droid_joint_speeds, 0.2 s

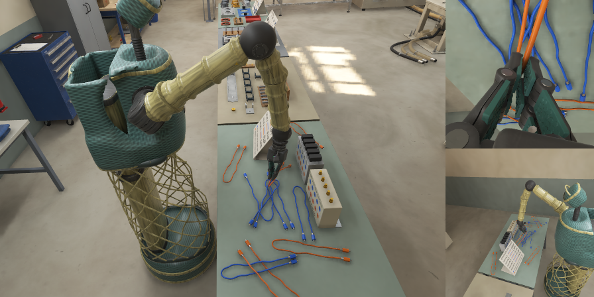R joints 129 11 8 117 -53 -32 -5, 598 -267 151, -15 -20 -97, 79 -61 0, 5. Torso joints 834. Base. Camera 307 -1196 1141, 4 76 -65, 99 -10 -5

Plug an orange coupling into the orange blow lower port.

[-0.21, -0.06, -0.23, 0.04, -0.19, 0.35, 0.12, 1.00, 0.000, 0.000, 0.000, 0.00]
